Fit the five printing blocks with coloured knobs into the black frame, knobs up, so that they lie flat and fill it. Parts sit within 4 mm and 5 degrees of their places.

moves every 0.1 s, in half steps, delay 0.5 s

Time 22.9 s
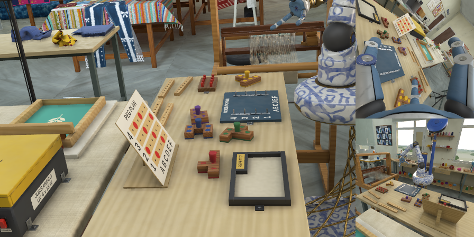C524 R594597711422515440438473574142t500418647i571541647m429541647e655535688

hold
R491506508502498498500t500506500i495497500m505497500
R479514520503496493500t500512500i490494500m510494500
R469522532506490485500i490494500m510494500
R462526541512482472500t500509499i491495499m509495499
R457528544516478465500t500506500i491495500m509495500
R456530542522476462500t500505500i490495500m510495500
R458532539526476463500t500506500i490494500m510494500
R458532537529476465500t500507500i490494500m510494500
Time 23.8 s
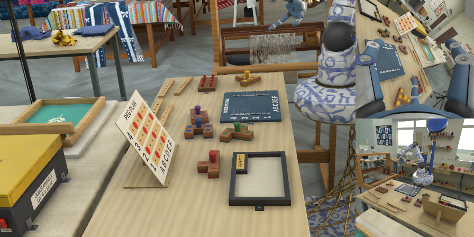C524 R591600714424519438435474572131t500427647i564537647m437537647e655537690

R458534537531476468500t500508500i496498500m504498500
R457536535534476470500t500508500i496498500m504498500
R461538535538476473500t500508500
R463540533540474475500t500501500i493496499m507496499
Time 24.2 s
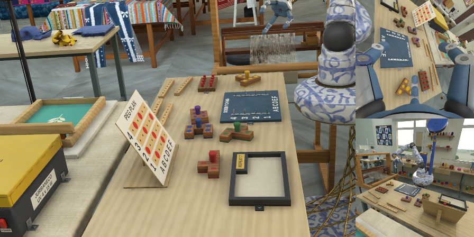C524 R581608724447548430417486554106t500436647i551530647m449530647e645541702

R462542531541474479500t500511500i480488497m520488497
R464544528542474483500t500501500i501500500m499500500
R468548526544474487500t500502500i505503501m495503501
R471550523545474490500
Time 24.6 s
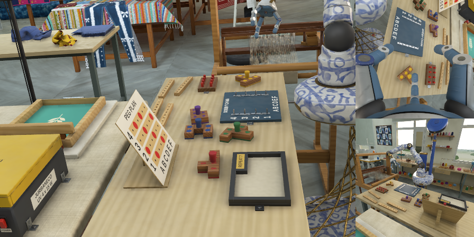C524 R573616732473573437406495535090t500445647i545526647m455526647e633544707

R475554520544472495500t500499500i505503500m495503500
R479556518544470499500e485488480
R482564515541472501500
R484574513535476504500
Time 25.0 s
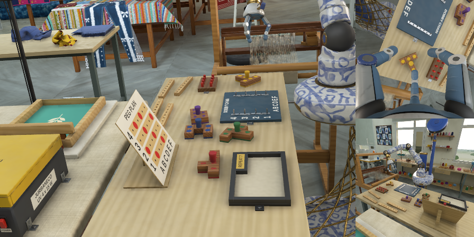C524 R567625738492589456402500518073t500451647i536521646m464521646e625545708

R489572508525484504500
R496558503
R500536500
R500516500
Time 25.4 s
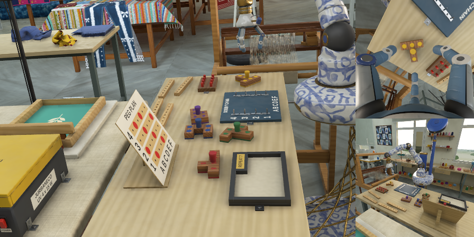C524 R561639744501599489400501495086t500449647i544526647m456526647e618543704

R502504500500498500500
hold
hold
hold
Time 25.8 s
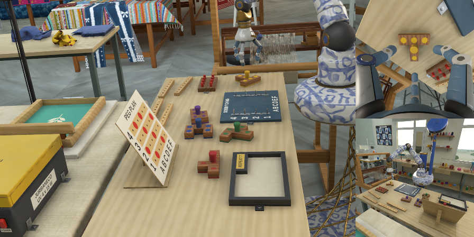C524 R559651745500600500401500488086t500449647i544526647m456526647e615545705

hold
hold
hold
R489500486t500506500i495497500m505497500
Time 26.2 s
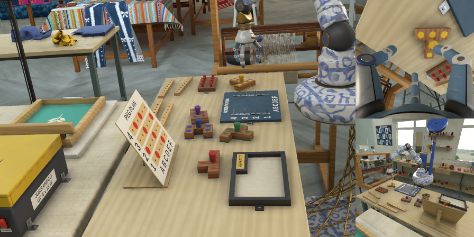C524 R559652746500600500401500487086t500449647i544526647m456526647e615545706

R479504471t500511500i490494500m510494500
R473508462t500512500i490494500m510494500
R471512460t500512500i490494500m510494500
R474522464t500512500i490494500m510494500
R479532469t500513500i489494500m511494500
R489542484t500512500i489494500m511494500
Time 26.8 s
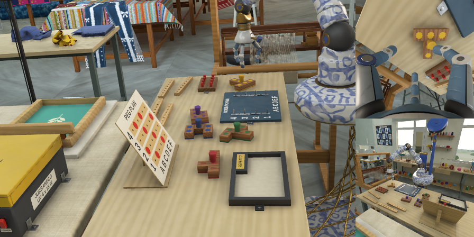C524 R557653742500600500401500487077t500454647i541524647m459524647e614545705

R497546494t500506500i495497500m505497500
R500542498t500504500i495497500m505497500
R500534500t500503499i496498499m504498499
R500518500t500508497i491495496m509495496
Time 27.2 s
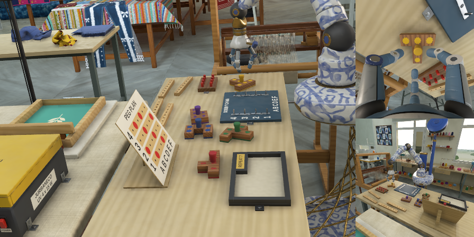C524 R552656735500600500401500487052t500467647i530517647m470517647e610545703

Rt500502499i498499499m502499499
Rt500498501i501500501m499500501
Rt500497501i502501502m498501502
Rt500498501i498499501m502499501
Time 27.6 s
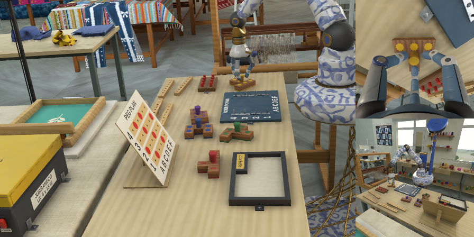C524 R551666734500600500401500488033t500477647i521513647m479513647e606550707

hold
Ri496498500m504498500
Ri496498500m504498500
Ri496498500m504498500
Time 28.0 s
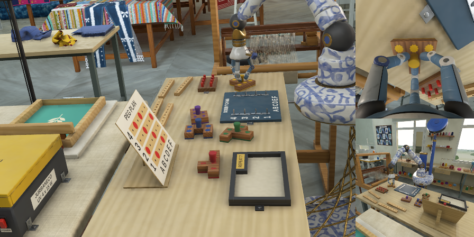C524 R551667734500600500401500487029t500478646i519511646m481511646e605550707

Rt500503499i497498499m503498499
Rt500513495i487492492m513492492
Rt500505500i499499500m502499500
R500500500t500499500i499500500m501500500
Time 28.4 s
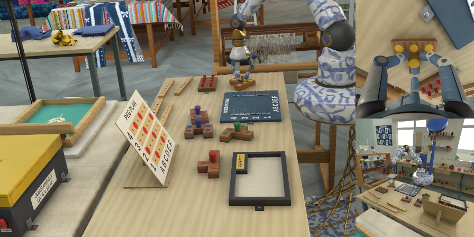C524 R551667734500600500401500487023t500477647i516509646m484509646e605550707

Rt500510495i486492492m514492492
Rt500521488i473484480m526484480
Rt500524486i471483476m529483476
hold
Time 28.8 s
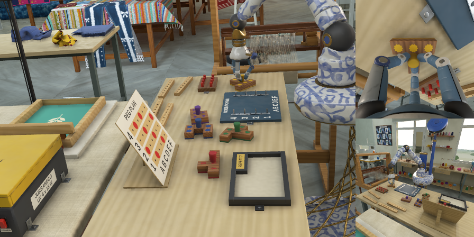C524 R551667734500600500401500487014t500482645i512507645m488507645e605550707

Rm527484478
Rt500524486i473483477
Rm528483477
R500496500t500525485i472482476
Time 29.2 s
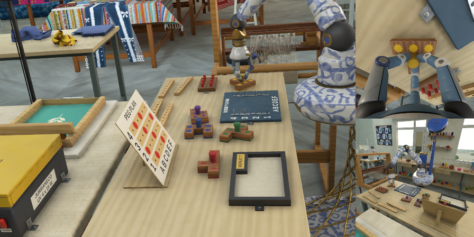C524 R551667734500600500401500487012t500482645i510506645m490506644e605550707

R500476500e513490496
R499452496e520478485
R499424484e527462465
R500406465500496500500e530452450
R501416433500490500500
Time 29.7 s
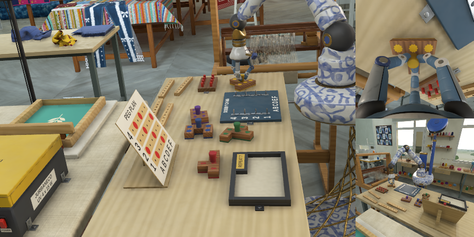C524 R551667734500600500401500487011t500482645i510507644m490506644e605550707

R500442401500486500500
R496470381500482498500
R497490375500482498500
R497498373498482500500i473481476m527483477
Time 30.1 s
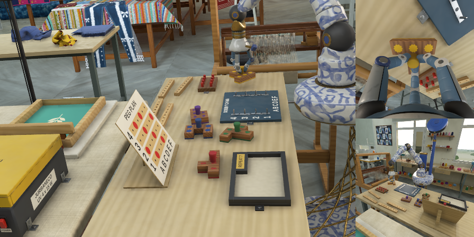C524 R551652730500600500401500486011t500482645i510507644m490506644e611542700

R497500371498482500500
R497500371498484498500
R497500373498484498500e498490462
R497500373498482500500e496492466
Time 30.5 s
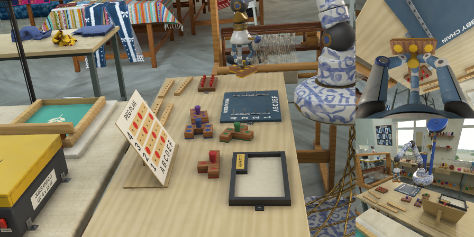C524 R551644710500600501403500476011t500482645i510507644m490506644e613535688

R499500372498482500500e491494469
R497500371498482500500
R495500371498482500500
R495500371498482500500
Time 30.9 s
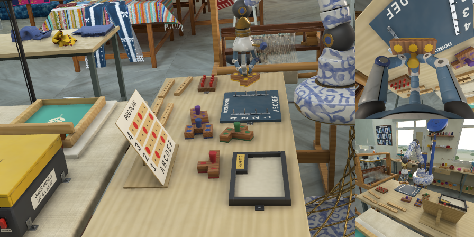C524 R550644683500600501407500464011t500482645i510506644m490506644e613530676

R497500371498482500500
R497500371498482500500
R497500371498482498500
R495500371498484500500e440524478
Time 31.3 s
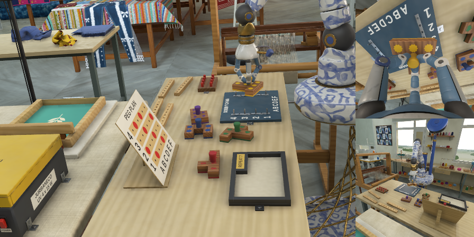C524 R550644652500600501413500451011t500482645i510506644m490506644e610529667

R495500373498484500500
R497498373498482500500i474480476m526482477
R497498371498482500500
R497500371498484500500
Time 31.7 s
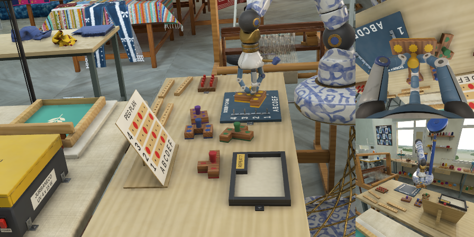C524 R550644628500600501419501441011t500482645i510506644m490506644e604530663

R497500373498484500500
R496500377498488500500
R497500387496492501500e461544436
R498502413e473538448
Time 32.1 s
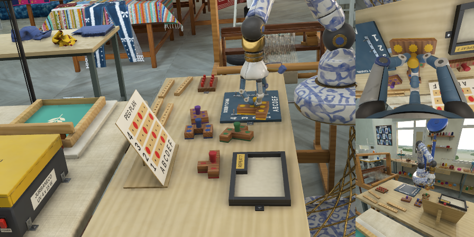C524 R549644597500600501428501430011t500482645i510506644m490506644e588538653

R496502442498498502500e486526462
R499500470
hold
hold
